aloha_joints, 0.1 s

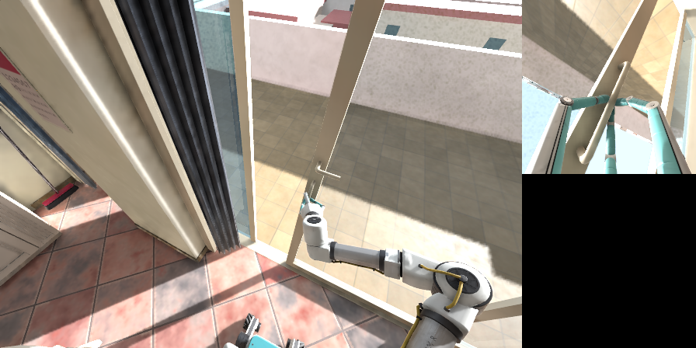R joints 106 27 -117 121 30 -66 14, 677 54 1050, 79 19 -58, -23 97 0, 7, tips 0 -5 198, 2 15 198, -6 8 199. Torso joints 352. Base. Head 24 49. Camera 84 33 1874, 59 27 -76, 41 -91 0
[1.853, 0.473, -2.049, 2.109, 0.517, -1.159, 0.249, 0.04, 0.000, -0.005, 0.198, 0.002, 0.015, 0.198, -0.006, 0.008, 0.199, 0.352, 0.000, 0.000, 0.000, 0.421, 0.858]

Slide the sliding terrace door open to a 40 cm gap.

[1.865, 0.617, -2.081, 2.190, 0.471, -1.124, 0.212, 0.00, 0.000, 0.002, 0.195, -0.001, 0.001, 0.195, 0.003, -0.001, 0.194, 0.353, 0.000, 0.001, 0.001, 0.421, 0.858]
